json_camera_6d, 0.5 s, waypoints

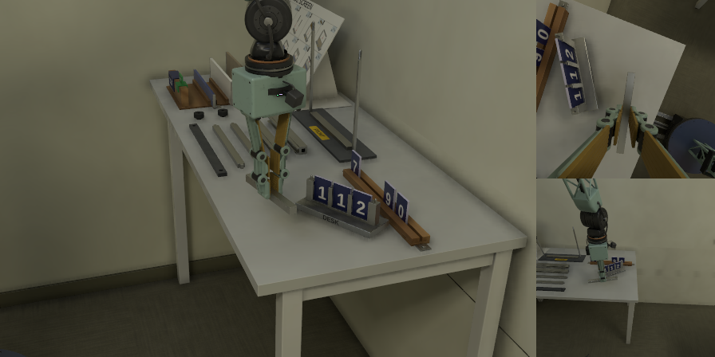R 4 12 1353, 1 90 44, -86 23 -46, 15. Camera 1485, 0 -90 -44
{"arm": {"position": [0.004, 0.012, 1.353], "rotation": [0.514, 0.370, -0.774, -0.858, 0.231, -0.459], "gripper": 0.015}}

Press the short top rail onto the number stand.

{"arm": {"position": [0.090, -0.033, 1.340], "rotation": [0.669, 0.328, -0.667, -0.744, 0.290, -0.603], "gripper": 0.000}}
